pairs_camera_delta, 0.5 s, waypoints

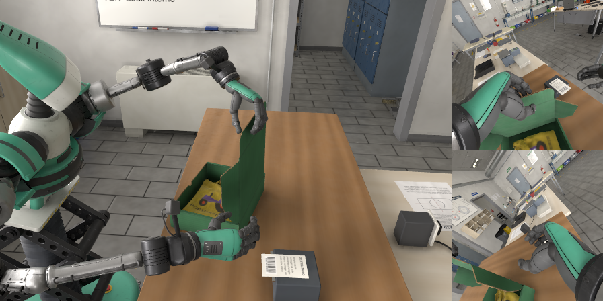R 31 160 865, 38 -28 88, 92 21 -33, 45, tips 14 17 124, 21 77 125, 4 77 125, -13 78 122, -27 80 109. L 56 -59 1014, -3 99 12, -95 -6 31, 26, tips 15 -27 124, 21 -67 125, 4 -68 125, -13 -67 121, -28 -69 109. Base. Camera 1597, 1 -87 -49

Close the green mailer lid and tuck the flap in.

R: position x=+0 y=+0 z=+0 grip=+1 thumb thumb_x=+0 thumb_y=+0 thumb_z=+0 index index_x=+0 index_y=+0 index_z=+0 middle middle_x=+0 middle_y=+0 middle_z=+0 ring ring_x=+0 ring_y=+0 ring_z=+0 little little_x=+0 little_y=+0 little_z=+0 | L: position x=+0 y=+16 z=+1 grip=-9 thumb thumb_x=+0 thumb_y=-5 thumb_z=+0 index index_x=+0 index_y=+6 index_z=+0 middle middle_x=+0 middle_y=+6 middle_z=+0 ring ring_x=+0 ring_y=+4 ring_z=+0 little little_x=+1 little_y=+4 little_z=+0 | base forward=+0 left=+0 turn_left=+0.0
